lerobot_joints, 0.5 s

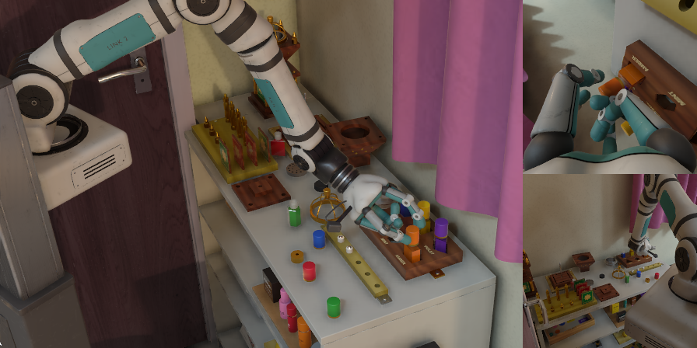R joints 40 59 100 53 -43 -128, 488 -533 86, 15 -83 -53, 91 33 -26, 30, tips 0 -26 147, -22 7 87, -9 -14 111, -16 21 146, -39 -13 146. Torso joints 766. Base. Camera -594 -1286 1115, 57 61 -55, 69 -72 -8
{"j1.pos": 39.7, "j2.pos": 58.7, "j3.pos": 100.0, "j4.pos": 52.7, "j5.pos": -43.2, "j6.pos": -127.9, "grip.pos": 19, "thumb_x.pos": 0.0, "thumb_y.pos": -26.2, "thumb_z.pos": 146.8, "index_x.pos": -21.5, "index_y.pos": 7.3, "index_z.pos": 87.2, "middle_x.pos": -9.4, "middle_y.pos": -14.1, "middle_z.pos": 111.4, "ring_x.pos": -15.6, "ring_y.pos": 21.2, "ring_z.pos": 146.4, "little_x.pos": -38.7, "little_y.pos": -13.0, "little_z.pos": 146.5, "t1.pos": 766.1, "forward.pos": 0.0, "left.pos": 0.0, "turn_left.pos": 0.0}

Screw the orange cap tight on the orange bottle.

{"j1.pos": 51.2, "j2.pos": 56.3, "j3.pos": 106.8, "j4.pos": 1.0, "j5.pos": -41.1, "j6.pos": -108.5, "grip.pos": 21, "thumb_x.pos": 0.0, "thumb_y.pos": -27.0, "thumb_z.pos": 146.1, "index_x.pos": -20.1, "index_y.pos": 6.6, "index_z.pos": 93.4, "middle_x.pos": -11.5, "middle_y.pos": -16.4, "middle_z.pos": 104.8, "ring_x.pos": -15.5, "ring_y.pos": 21.8, "ring_z.pos": 147.2, "little_x.pos": -38.6, "little_y.pos": -13.0, "little_z.pos": 146.4, "t1.pos": 766.1, "forward.pos": 0.0, "left.pos": 0.0, "turn_left.pos": 0.0}
